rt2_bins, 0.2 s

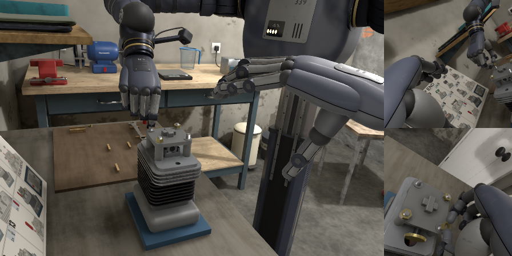R 523 -79 1069, 0 0 -100, 58 82 0, 2, tips 17 34 106, 19 58 108, 6 44 65, -10 41 58, -22 41 52. L 594 195 1166, 3 -65 -76, -4 76 -65, 96, tips 15 12 123, 21 -106 124, 4 -107 125, -13 -107 121, -28 -103 103. Base. Camera 895 335 1286, -72 -58 -36, -65 76 7

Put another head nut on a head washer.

0 129 128 125 128 128 128 254 128 128 128 128 127 127 128 128 128 128 128 128 128 128 128 128 128 128 128 128 128 0 128 128 128 128 128 128 128 128 128 128 128 128 128 128 128 128 128 128
